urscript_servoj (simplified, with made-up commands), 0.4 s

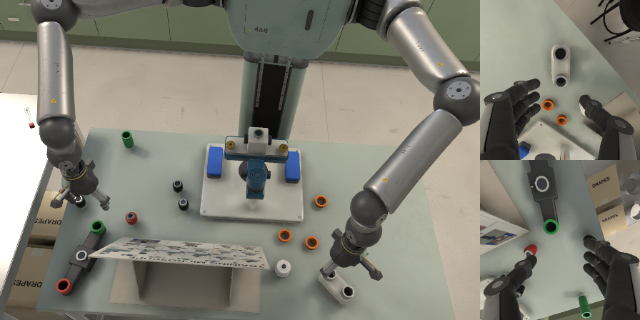R joints 99 60 -124 84 -63 7 -139, 527 -470 142, 1 0 -100, -28 -96 0, 76, tips 0 -47 145, 23 45 147, 0 46 147, -23 46 146. L joints 97 27 -125 77 -61 12 -85, 608 230 140, 0 1 -100, 69 -72 -1, 64, tips 0 41 145, 23 -40 146, 0 -41 147, -23 -39 146. Torso joints 786. Base. Camera 995 -31 1182, -54 -3 -84, -14 99 5
right: servoj([1.7252, 1.0402, -2.1697, 1.4645, -1.1045, 0.1192, -2.4315])
right: rq_move(102)
right: set_thumb([0.000, -0.047, 0.145])
right: set_index([0.023, 0.045, 0.147])
right: set_middle([0.000, 0.046, 0.147])
right: set_ring([-0.023, 0.046, 0.146])
left: servoj([1.6845, 0.4706, -2.1730, 1.3352, -1.0618, 0.2149, -1.4899])
left: rq_move(126)
left: set_thumb([0.000, 0.041, 0.145])
left: set_index([0.023, -0.040, 0.146])
left: set_middle([0.000, -0.041, 0.147])
left: set_ring([-0.023, -0.039, 0.146])
set_torso([0.786])
set_base([0.000, 0.000, 0.0000])

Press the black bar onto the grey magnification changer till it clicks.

right: servoj([1.7318, 1.0449, -2.1680, 1.4824, -1.1104, 0.1094, -2.4207])
right: set_index([0.023, 0.046, 0.147])
left: servoj([1.6871, 0.4822, -2.1732, 1.3463, -1.0586, 0.2113, -1.4915])
left: rq_move(125)
left: set_middle([0.000, -0.040, 0.147])
left: set_ring([-0.023, -0.040, 0.147])
set_base([0.010, -0.048, 0.0913])
